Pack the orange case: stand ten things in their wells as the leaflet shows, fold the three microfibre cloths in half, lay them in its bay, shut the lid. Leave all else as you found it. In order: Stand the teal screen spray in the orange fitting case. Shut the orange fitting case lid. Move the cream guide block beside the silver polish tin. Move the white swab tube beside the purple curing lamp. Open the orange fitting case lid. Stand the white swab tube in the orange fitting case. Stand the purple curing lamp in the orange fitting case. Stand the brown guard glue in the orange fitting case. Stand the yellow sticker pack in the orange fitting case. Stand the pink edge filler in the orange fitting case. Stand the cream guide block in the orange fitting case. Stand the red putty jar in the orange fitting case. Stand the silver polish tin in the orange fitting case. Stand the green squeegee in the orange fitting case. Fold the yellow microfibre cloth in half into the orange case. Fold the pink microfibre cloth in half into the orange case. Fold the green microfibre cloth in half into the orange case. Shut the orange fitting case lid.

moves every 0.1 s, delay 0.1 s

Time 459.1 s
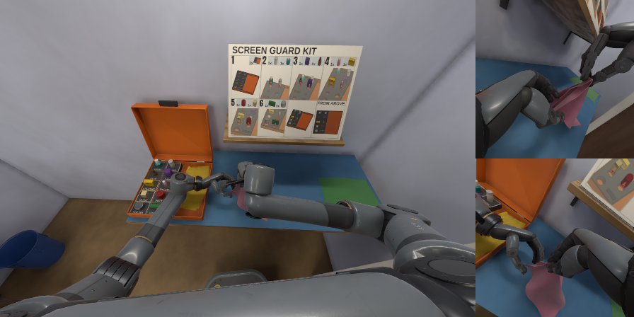C551 R504635332490599500495500600000t516537625i524552625m506551626r487548621e596600280 L496656333580537453449500414032t517477624i526429625m506429625r485429621e427620252 E495550

hold
hold
L500500500
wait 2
L500501500t500497500i500504500m500504500r500502500
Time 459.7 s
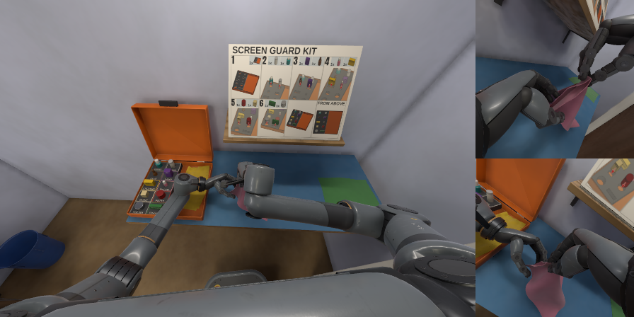C551 R504635332490599500495500600000t516537625i524552625m506551626r487548621e596600280 L498656333580537453449500414032t517477624i526429625m506429625r485429621e428620252 E495550

Lt500495500i499506500m500506500r500505500
L500502500t500495500
L500502500t500495500i499506500m500506500r500504500
Lt500496500i499506500m500506500r500504500
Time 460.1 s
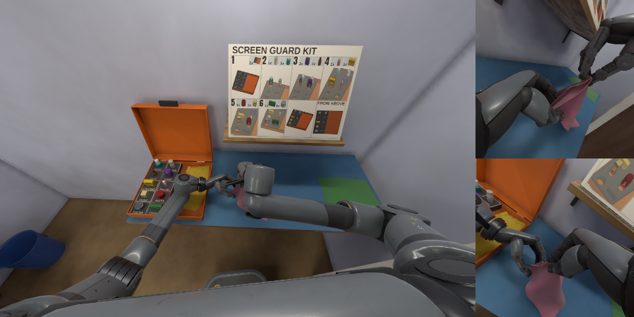C551 R504635332490599500495500600000t516537625i524552625m506551626r487548621e596600280 L498657333580537453449500414022t517473624i525435625m506434625r486433621e428620253 E495550

Lt500496500i499506500m500506500r500504500
Lt500496500i499506500m500506500r500504500
Lt500496500i499507500m500506500r500505500
Lt500495500i499507500m500506500r500505500
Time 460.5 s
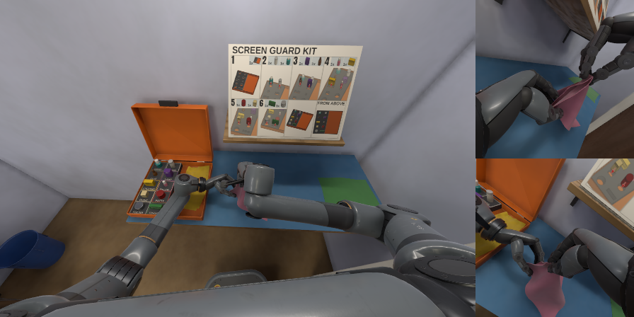C551 R504635332490599500495500600000t516537625i524552625m506551626r487548621e596600280 L498657333580537453449500414012t517469624i525441625m506440625r486437621e428620253 E495550

Lt500495500i499507499m500506499r500505500
Lt500495500i499507499m500506500r500505500
Lt500495500i500506499m500506500r500505500
Lt500494500m500506500r500505500
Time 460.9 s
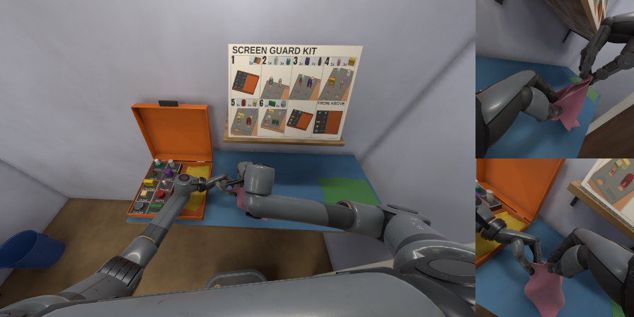C551 R504635332490599500495500600000t516537625i524552625m506551626r487548621e596600280 L498657333580537453449500414000t517464624i524448625m506448625r487444621e428620253 E495550

Lt500495499i500503499m500502499r500505500
Lt500491497i500505498m500504498r501507500
Lt501486496i499508497m500506497
hold
